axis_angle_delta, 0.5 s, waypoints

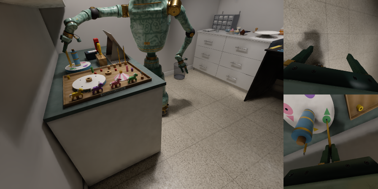R 647 -543 986, 26 -46 -85, 87 49 0, 7. L -124 393 538, 8 46 -89, 84 45 31, 110. Base. Camera 1450 408 1233, -78 -30 -55, -32 94 -6

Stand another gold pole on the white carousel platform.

right position: 0.0 0.0 -0.7; gripper: 0.5
base: 0.0 0.0 0.0
